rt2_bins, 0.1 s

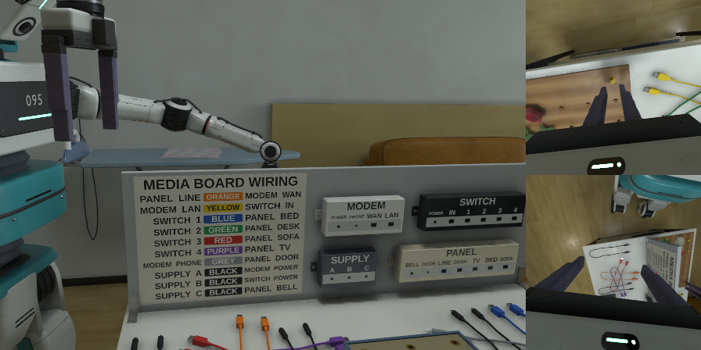R 342 -149 453, 0 0 -100, 0 100 0, 128. L 573 430 60, 5 -14 -99, 95 30 0, 28. Base. Camera 692 -777 538, -12 97 -23, 99 13 2

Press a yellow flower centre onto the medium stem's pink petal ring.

0 128 128 128 128 128 128 0 127 130 127 128 128 128 199 128 128 128
